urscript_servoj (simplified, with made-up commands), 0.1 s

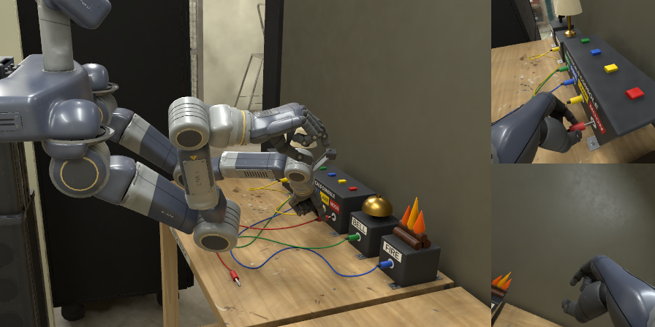R joints -1 62 36 124 12 -106 -30, 499 -318 389, 72 0 -69, 69 0 72, 14, tips 15 26 124, 15 68 125, 7 43 74, -10 40 66, -22 39 59. L joints -10 60 -33 42 -9 -95 138, 684 106 47, 52 -10 -85, 13 -97 20, 1, tips 15 -36 124, 16 -61 126, 7 -45 64, -10 -43 57, -22 -42 51. Torso joints 577. Base. Camera 186 -1174 676, 20 92 -33, 98 -21 2
right: servoj([-0.0213, 1.0902, 0.6200, 2.1638, 0.2009, -1.8439, -0.5309])
right: rq_move(217)
right: set_thumb([0.015, 0.026, 0.124])
right: set_index([0.015, 0.068, 0.125])
right: set_middle([0.007, 0.043, 0.074])
right: set_ring([-0.010, 0.040, 0.066])
right: set_little([-0.022, 0.039, 0.059])
left: servoj([-0.1726, 1.0526, -0.5795, 0.7413, -0.1541, -1.6499, 2.4163])
left: rq_move(252)
left: set_thumb([0.015, -0.036, 0.124])
left: set_index([0.016, -0.061, 0.126])
left: set_middle([0.007, -0.045, 0.064])
left: set_ring([-0.010, -0.043, 0.057])
left: set_little([-0.022, -0.042, 0.051])
set_torso([0.577])
set_base([0.000, 0.000, 0.0000])

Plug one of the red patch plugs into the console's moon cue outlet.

right: servoj([-0.0219, 1.0892, 0.6198, 2.1627, 0.2005, -1.8421, -0.5310])
right: set_middle([0.007, 0.043, 0.073])
right: set_ring([-0.010, 0.040, 0.065])
right: set_little([-0.021, 0.039, 0.059])
left: servoj([-0.1780, 1.0647, -0.5768, 0.7157, -0.1524, -1.6365, 2.4162])
left: rq_move(255)
left: set_thumb([0.018, -0.056, 0.117])
left: set_index([0.019, -0.040, 0.118])
left: set_middle([0.007, -0.045, 0.063])
left: set_ring([-0.011, -0.043, 0.057])
left: set_little([-0.021, -0.042, 0.051])
set_base([0.000, 0.000, -0.0001])
